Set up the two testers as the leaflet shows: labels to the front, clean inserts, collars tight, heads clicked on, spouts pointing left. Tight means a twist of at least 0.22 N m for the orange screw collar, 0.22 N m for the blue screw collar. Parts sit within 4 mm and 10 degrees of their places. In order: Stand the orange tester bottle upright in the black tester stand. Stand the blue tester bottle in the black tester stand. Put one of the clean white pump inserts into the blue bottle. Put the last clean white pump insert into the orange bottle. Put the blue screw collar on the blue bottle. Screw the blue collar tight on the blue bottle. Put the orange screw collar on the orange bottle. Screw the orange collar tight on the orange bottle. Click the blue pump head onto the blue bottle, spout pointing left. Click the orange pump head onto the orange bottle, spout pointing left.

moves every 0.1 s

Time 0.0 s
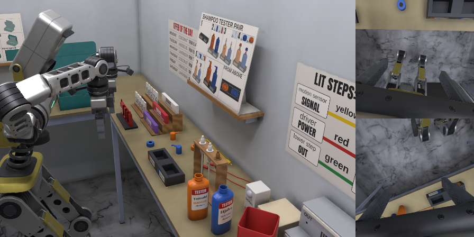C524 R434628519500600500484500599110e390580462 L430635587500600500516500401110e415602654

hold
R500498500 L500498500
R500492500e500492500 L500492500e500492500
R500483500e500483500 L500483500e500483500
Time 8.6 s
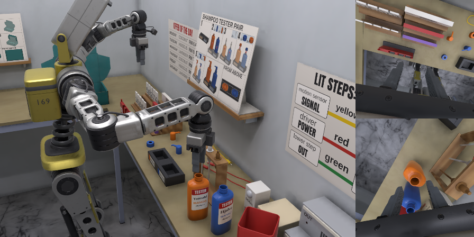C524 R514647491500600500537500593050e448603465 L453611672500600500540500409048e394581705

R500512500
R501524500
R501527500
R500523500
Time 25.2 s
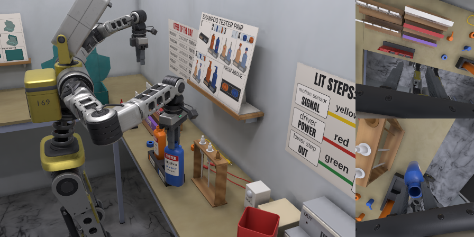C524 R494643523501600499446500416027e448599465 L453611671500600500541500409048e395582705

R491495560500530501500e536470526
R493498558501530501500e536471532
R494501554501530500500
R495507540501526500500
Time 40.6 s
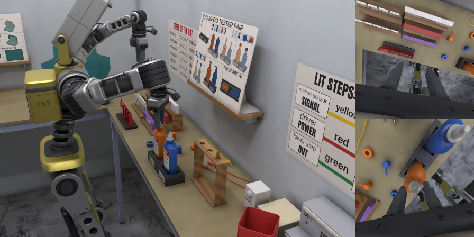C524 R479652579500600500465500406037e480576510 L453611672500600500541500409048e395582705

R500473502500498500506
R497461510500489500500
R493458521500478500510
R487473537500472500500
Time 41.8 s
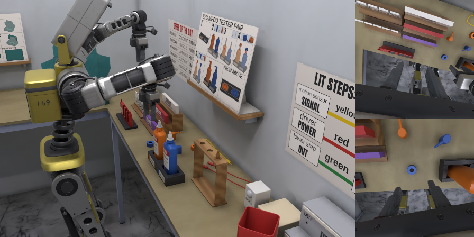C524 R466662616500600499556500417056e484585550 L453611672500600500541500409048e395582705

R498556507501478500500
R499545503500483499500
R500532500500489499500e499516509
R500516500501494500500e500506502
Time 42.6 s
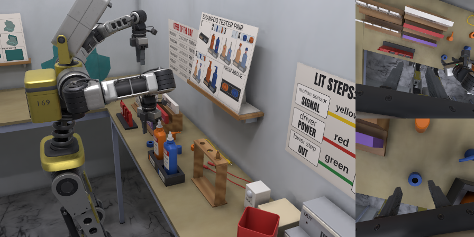C524 R466683618500600500577500436056e484596555 L453611672500600500541500409048e395582705

R501526499
R500531500
R500527500
R500517500
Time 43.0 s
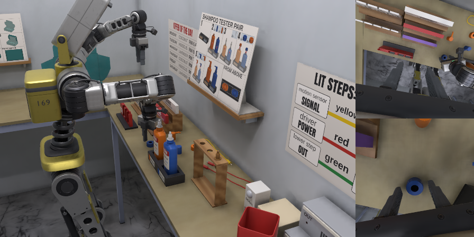C524 R466694617500600500577500436056e484604557 L453611672500600500541500409048e395582705

R501507500500500499466
hold
hold
hold
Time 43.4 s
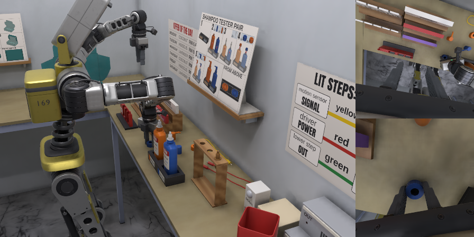C524 R466696617501600500577500436034e484605558 L453611672500600500541500409048e395582705

R500500500
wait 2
R500487500500496501500
R500471500500489501500
R500454499500474500500
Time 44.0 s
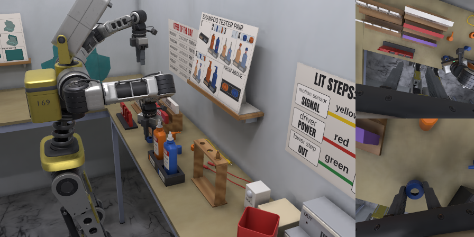C524 R466688617500600500584500445034e484601556 L453611672500600500541500409048e395582705

R500444498499461500500
R502440494499453500500
R503442490500450500500
R506446484500448500500
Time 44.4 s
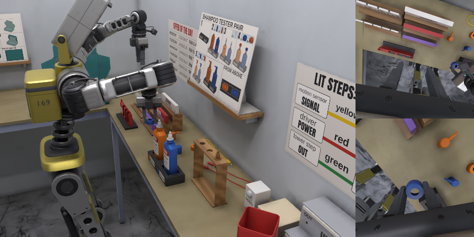C524 R467663614500600501599499512034e485588549 L453611672500600500541500409048e395582705

R508451478499448500500
R511457471499448500500e500483464
R514463465499448500500e500488458
R516471457499447500500e499495451
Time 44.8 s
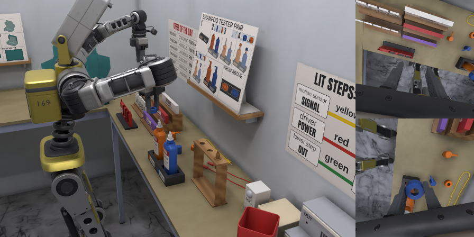C524 R472645601500600501563499578034e485581533 L453611672500600500541500409048e395582705

R518478451499448500500e497501447
R521485446499449500500e494508442
R522490443499451501500e489511439
R522495441499452501500
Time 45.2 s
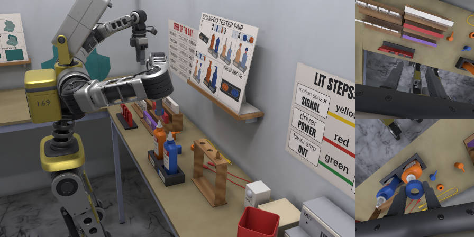C524 R480639578500600501494499600034e482583509 L453611672500600500541500409048e395582705

R522497441499452500500
R522500442499451499500
R520503447499453500500
R514507462499464500500
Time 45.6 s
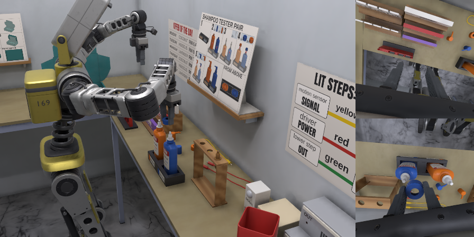C524 R489639555500600501432499574034e472591487 L453611671500600500541500409048e395582705

R509509479499477500500
R504507491499487500500
R502504496499493500500
R501501498
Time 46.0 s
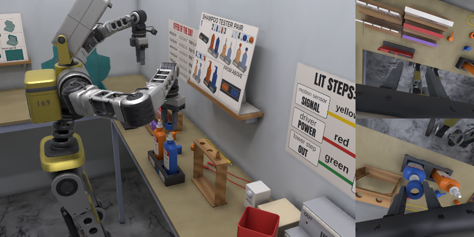C524 R490641551500600500420500560034e470594483 L453611672500600500541500409048e395582705

hold
R500500500
hold
R500502500
R500510500e499501498
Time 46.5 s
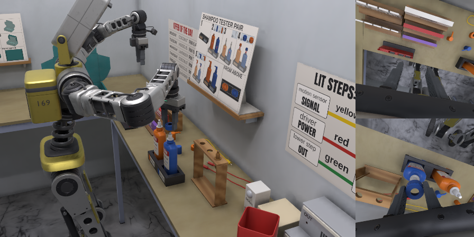C524 R490642551500600500420500560034e469594482 L453611672500600500541500409048e395582705

R500518500e499502498
R500520500
R500519500
R500516500
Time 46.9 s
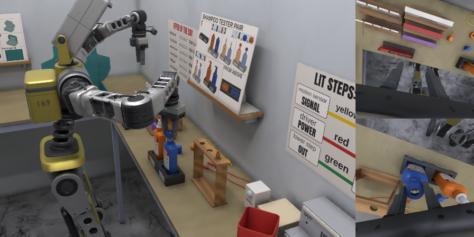C524 R490650551500600499420500560034e469595482 L453611672500600500541500409048e395582705

R500513500
R500512500
R500510500
R500506500
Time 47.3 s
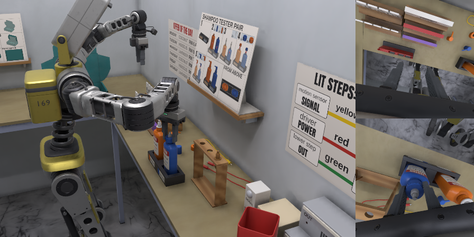C524 R490655551500600500420500560034e470597482 L453611672500600500541500409048e395582705

hold
hold
R500502500501516500500
R500502500501534500500
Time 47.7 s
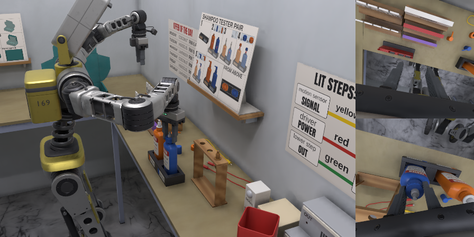C524 R490655551500600500431500572034e469597482 L453611672500600500541500409048e395582705

R500502500500548500500
R500502500500555500500e500499500
R500502500500558500500
R500502499500558500500
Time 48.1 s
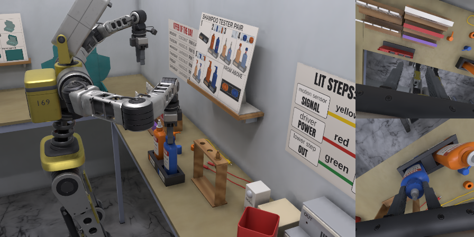C524 R490655551500600500502500600034e469597482 L453611672500600500541500409048e395582705

R500502500500558500500e500498501
R500502500500558500500
R500502500500558500500
R500502499500559500500
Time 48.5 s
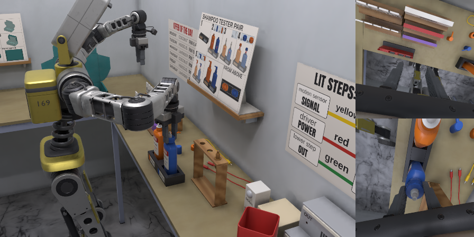C524 R490655551500600500576500565034e469597482 L453611672500600500541500409048e395582705

R500502499500559500500e500498501
R500502500500559500500
R500502500500558500500
R500501500500558500500
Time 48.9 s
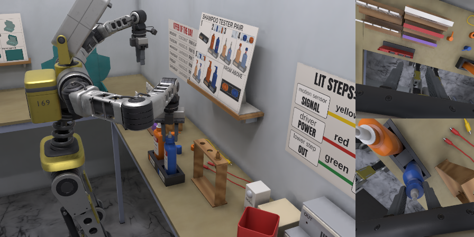C524 R490655551500600500599500486034e469597482 L453611672500600500541500409048e395582705

R500501500500558500500e500498500
R500501500500559500500
R500501500500559500500
R500501500500558500500
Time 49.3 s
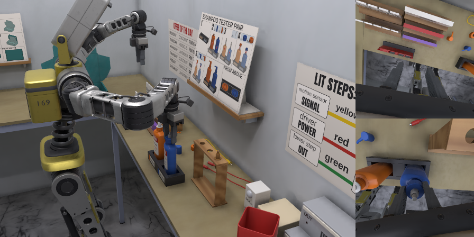C524 R490655551500600500554500416034e469596482 L453611672500600500541500409048e395582705

R500501500500557500500e500498500
R500501500500558500500
R500501500500558500500
R500501501501558500500
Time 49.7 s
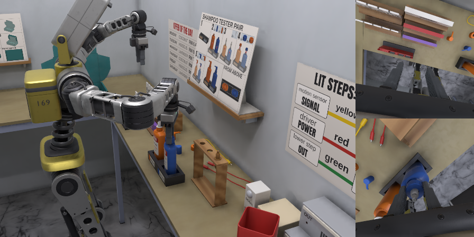C524 R490655551500600500472500404034e469596482 L453611672500600500541500409048e395582705

R500501501501558500500e500498501
R500501501501556500500
R500501501501549500500
R500501501501540500500
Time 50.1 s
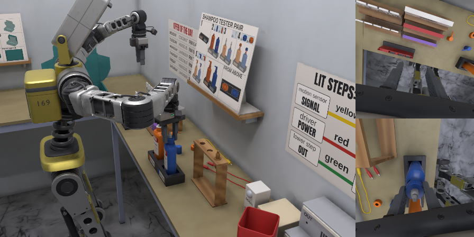C524 R490655551500600500414500450034e469596482 L453611672500600500541500409048e395582705

R500501501501526500500
R500501501501514500500
hold
hold
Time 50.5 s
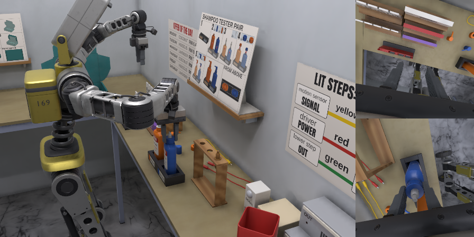C524 R490655551500600500405500467034e469596482 L453611671500600500541500409048e395582705

R500501501501500500500
hold
R500501501501500500514
R500501501501499500512
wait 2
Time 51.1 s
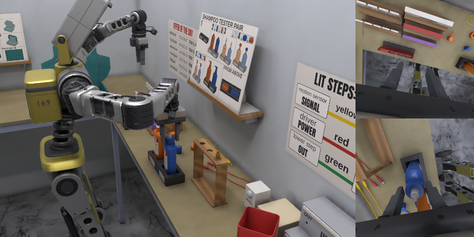C524 R490655551500600500406500467046e469596482 L453611672500600500541500409048e395582705

R500499500500497500500
R500500500500484500500
R501500500500467500500e500498500
R500500499500453500500
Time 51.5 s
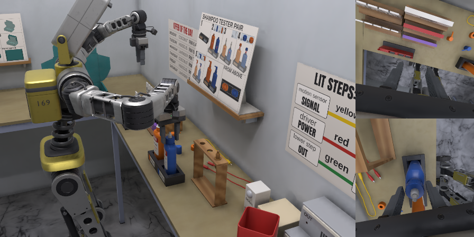C524 R490655551500600500416500445046e469596482 L453611672500600500541500409048e395582705

R500500500500444500500
R500500500500440500500
R500500500500439499500e499498499
R500500500500440499500
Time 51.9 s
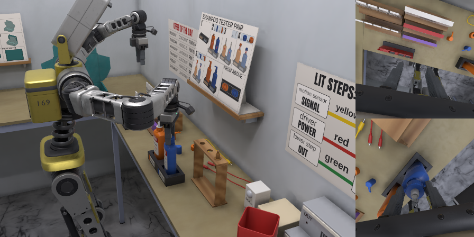C524 R490655551500600500486500401046e469596482 L453612672500600500541500409048e395582705

R500500500500440500500
R500500500500439500500
R500500500500439500500
R500500500500440500500e500498500
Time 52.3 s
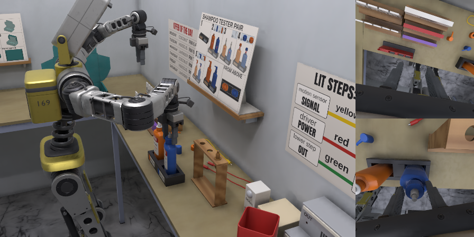C524 R490655551500600500568500427046e469597482 L453611672500600500541500409048e395582705

R500500500500440500500
R500500500500439500500
R500500500500439500500
R500500500500440500500
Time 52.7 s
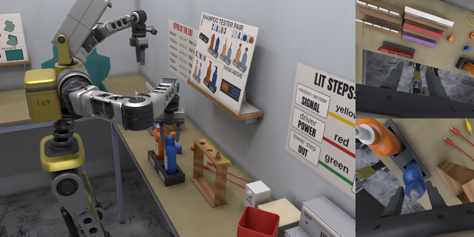C524 R490655551500600500600500507046e469597482 L453611672500600500541500409048e395582705

R500500500500440500500e500497501
R500500499500439500500
R500499500500441500500
R499500500500449500500
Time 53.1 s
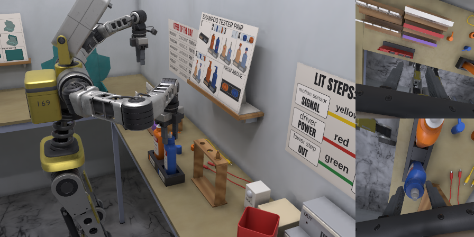C524 R490655551500600500558500581046e469597482 L453611672500600500541500409048e395582705

R500501500500460500500
R500500500500474500500
R500500500500486500476
hold
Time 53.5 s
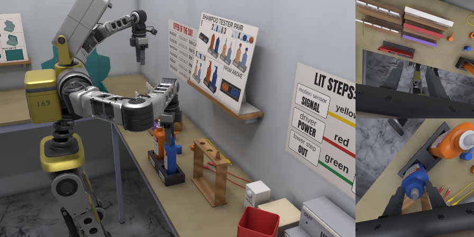C524 R490655551500600500520500598042e469598482 L453611672500600500541500409048e395582705

hold
R500500500500500500500
R500500500500503500500
R500500500500517500500
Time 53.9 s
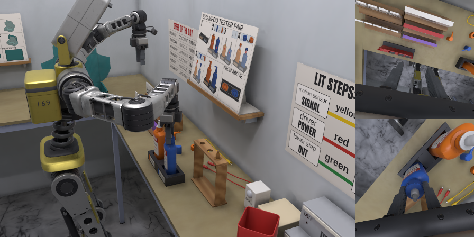C524 R490655551500600500523500597034e469598482 L453611672500600500541500409048e395582705

R500500500500533500500e500498500
R500500500500547500500
R500500500500556500500
R500500500500560500500e500497501
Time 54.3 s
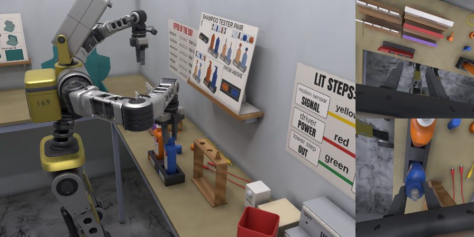C524 R490655551500600500581500558034e469597482 L453612672500600500541500409048e395582705

R500500500500560500500
R500500500500560500500
R500500500500561500500
R500500500500561500500
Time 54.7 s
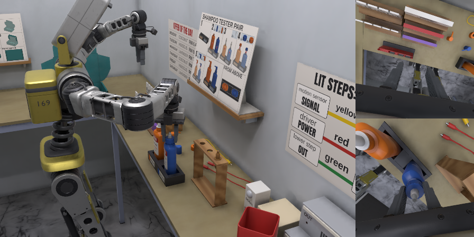C524 R490655551500600500597500474034e469597482 L453611672500600500541500409048e395582705

R500500500500561500500e500497500
R500500500500561500500
R500500500500560500500
R500500500500560500500
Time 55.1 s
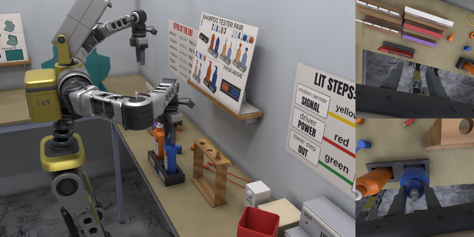C524 R490656551500600500541500409034e469597482 L453611672500600500541500409048e395582705

R500500500500561500500e500499500
R500500500500561500500
R500500500500561500500
R500500500500560500500e500497501
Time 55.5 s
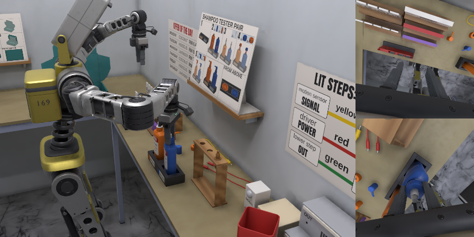C524 R490656551500600500454500411034e469597482 L453611672500600500541500409048e395582705

R500500500500559500500
R500500500500551500500
R500500500500540500500
R500500500500526500500
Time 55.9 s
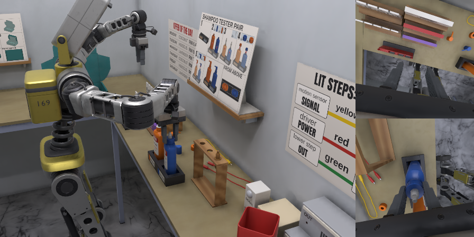C524 R490656551500600500409500459034e469596482 L453611672500600500541500409048e395582705

R500500500500514500500
R500500500500506500500
hold
hold
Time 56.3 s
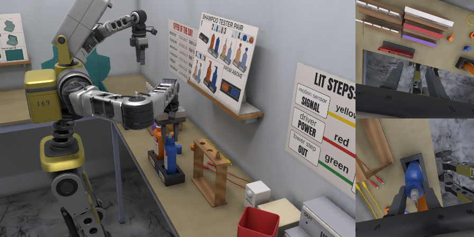C524 R490656551500600500406500467034e469596482 L453611672500600500541500409048e395582705

R500500500500500500514
R500500500500500500512
hold
hold
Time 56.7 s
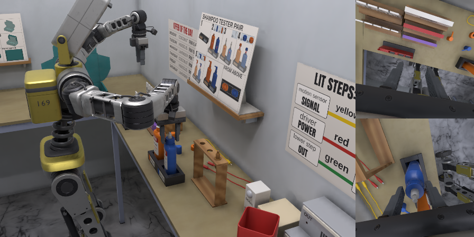C524 R490656551500600500406500467046e469596482 L453611672500600500541500409048e395582705

R500500500500497500500
R500500500500483500500
R500500500500467500500e500499500
R500500500500454500500
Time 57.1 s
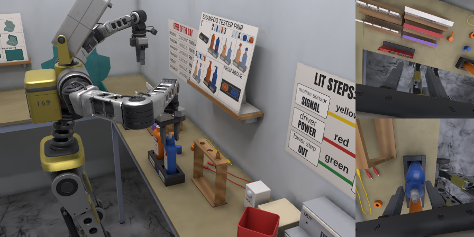C524 R490656551500600500421500438046e469596482 L453611672500600500541500409048e395582705

R500500500500445500500
R499500500500442500500e499500498
R500500500500441500500
R500500500500441500500
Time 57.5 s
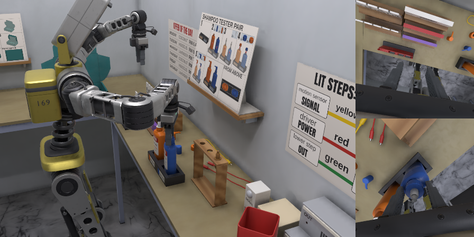C524 R490656551500600500495500400046e469596482 L453611672500600500541500409048e395582705

R500500500500441500500e500498501
R500500500500441500500
R500500500500441500500
R500500500500441500500
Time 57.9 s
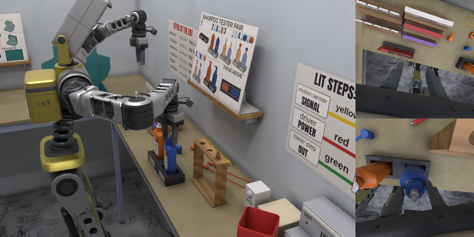C524 R490656551500600500573500431046e469596482 L453611672500600500541500409048e395582705

R500500500500441500500
R500500500500441500500e500500500
R500501500500441500500
R500500500500441500500
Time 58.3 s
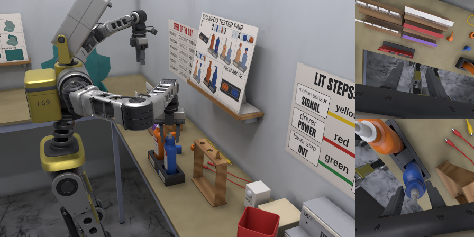C524 R490656551500600500599500511046e469597482 L453611672500600500541500409048e395582705

R500500500500443500500
R500500500500450500500e500498501
R500500500500460500500
R500500500500474500500
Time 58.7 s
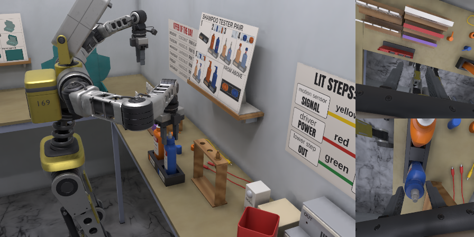C524 R490656551500600500571500571046e469597482 L453611672500600500541500409048e395582705

R500500500500486500476
hold
hold
hold
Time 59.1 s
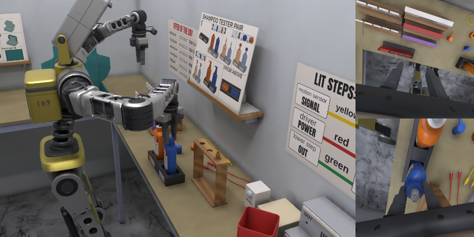C524 R490656551500600500565500576034e469597482 L453611672500600500541500409048e395582705

R500500500500503500500
R500500500500517500500
R500500500500533500500
R500500500500547500500
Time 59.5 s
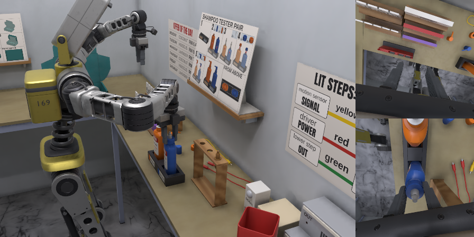C524 R490656551500600500586500550034e469597482 L453611672500600500541500409048e395582705

R500500500500555500500e500497500
R500500500500559500500
R500500500500561500500
R500500500500561500500
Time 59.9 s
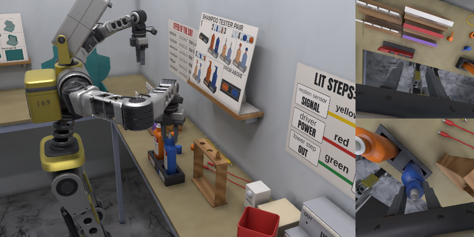C524 R490656551500600500594500466034e469597482 L453611672500600500541500409048e395582705

R500500500500560500500e500498500
R500500500500560500500
R500500500500561500500
R500500500500561500500
